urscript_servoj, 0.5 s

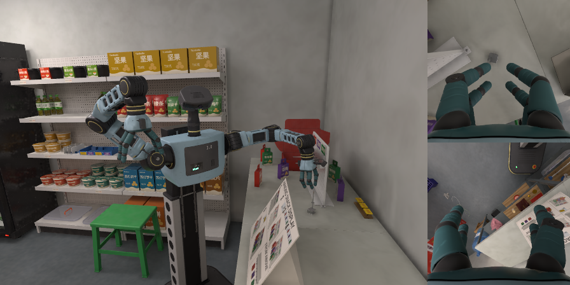R joints 19 138 11 98 -37 110 104, 303 -365 462, 0 0 -100, 0 100 0, 112, tips 19 -66 131, 19 66 131, -19 66 131, -19 -66 131. L joints 113 86 -108 109 -93 87 -55, 437 424 164, 14 4 -99, 21 -98 -1, 24, tips 19 20 131, 19 -20 131, -19 -21 131, -19 20 131. Torso joints 704. Base. Camera 1112 -642 701, -79 56 -25, 59 81 -4
servoj([0.3360, 2.4002, 0.1932, 1.7037, -0.6423, 1.9282, 1.8192]) # right
rq_move(0) # right
set_thumb([0.019, -0.066, 0.131]) # right
set_index([0.019, 0.066, 0.131]) # right
set_middle([-0.019, 0.066, 0.131]) # right
set_ring([-0.019, -0.066, 0.131]) # right
servoj([1.9648, 1.5051, -1.8851, 1.9109, -1.6145, 1.5233, -0.9582]) # left
rq_move(199) # left
set_thumb([0.019, 0.020, 0.131]) # left
set_index([0.019, -0.020, 0.131]) # left
set_middle([-0.019, -0.021, 0.131]) # left
set_ring([-0.019, 0.020, 0.131]) # left
set_torso([0.704])
set_base([0.000, 0.000, 0.0000])

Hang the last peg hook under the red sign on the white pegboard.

servoj([1.9256, 1.4784, -1.8928, 1.7514, -1.5343, 1.5989, -1.3182]) # left
rq_move(200) # left
set_index([0.019, -0.021, 0.131]) # left
set_ring([-0.019, 0.021, 0.131]) # left
set_base([0.000, 0.000, -0.0001])
